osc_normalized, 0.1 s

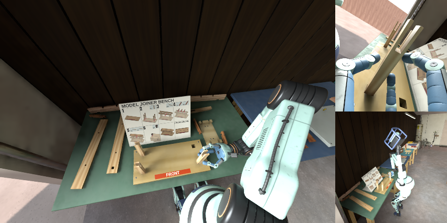R 189 -12 111, -4 100 1, 100 4 0, 46, tips 0 -31 146, 27 16 146, -26 15 146. Base. Head -10 52. Camera 47 197 709, 61 -11 -79, -17 -99 0

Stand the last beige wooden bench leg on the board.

[0.001, -0.029, 0.000, 0.000, 0.000, 0.000, 0.36, 0.000, 0.000, 0.000, 0.000, 0.000, 0.000, 0.000, 0.000, 0.000, 0.000, 0.000, 0.000, 0.000, 0.000]
